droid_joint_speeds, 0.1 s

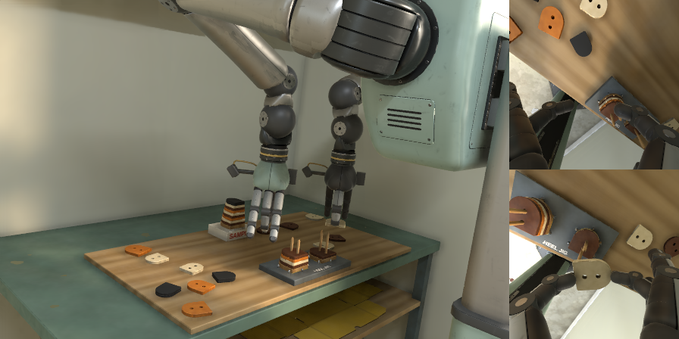R joints 93 34 -114 133 -72 -14 -117, 337 -145 120, -1 0 -100, 56 -83 0, 44, tips 0 -33 130, 23 82 143, 0 29 130, -23 82 143. L joints 106 17 -124 127 -58 -5 -38, 364 77 134, 0 -1 -100, 62 -79 1, 53, tips 0 36 132, 23 -103 129, 0 -35 134, -23 -101 131. Torso joints 808. Base. Camera -311 822 444, 69 -70 -18, -70 -71 10

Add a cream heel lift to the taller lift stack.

[-0.06, -0.55, 0.06, -0.31, 0.11, 0.10, -1.13, 0.77, 0.000, 0.000, 0.000, 0.000, 0.000, 0.000, 0.000, 0.000, 0.000, 0.000, 0.000, 0.000, -0.34, 0.67, -0.12, -0.04, -0.07, -0.39, 0.90, 0.58, 0.000, 0.000, 0.000, 0.000, 0.000, 0.000, 0.000, 0.000, 0.000, 0.000, 0.000, 0.000, 0.022, 0.000, 0.000, 0.00]
